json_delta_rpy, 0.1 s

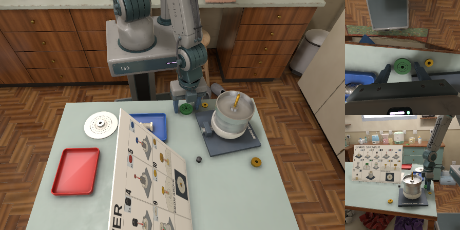R 411 132 12, 1 0 -100, -3 100 0, 65. Base. Camera 892 -24 627, -59 13 -80, 20 98 1

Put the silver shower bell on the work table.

{"arm": {"position": {"x": 0.0, "y": 0.2, "z": 6.8}}}
